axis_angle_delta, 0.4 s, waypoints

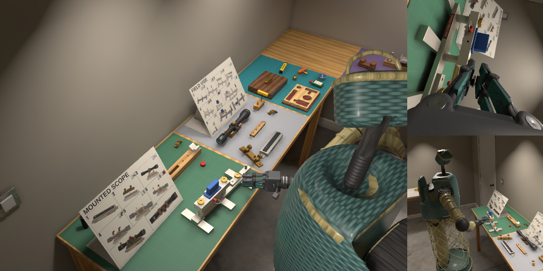R 516 -126 146, 71 70 -8, 13 -1 99, 12. Base. Camera -196 679 1347, 59 -46 -66, -61 -79 1

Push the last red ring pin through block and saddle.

position: -6.1 7.0 -3.5; rotation: 0.00 -0.58 0.82 14.2; gripper: 0.0
base: 0.0 0.0 0.0
